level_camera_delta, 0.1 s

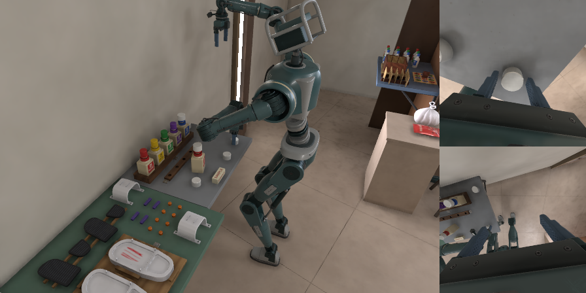R 13 522 1763, 0 100 0, 42 0 91, 110. L 91 961 1416, 0 100 0, 15 0 99, 59. Base. Camera 985, 1 58 81, 100 -1 0

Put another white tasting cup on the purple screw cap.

R500500500 L500503500500500500500 B500500500
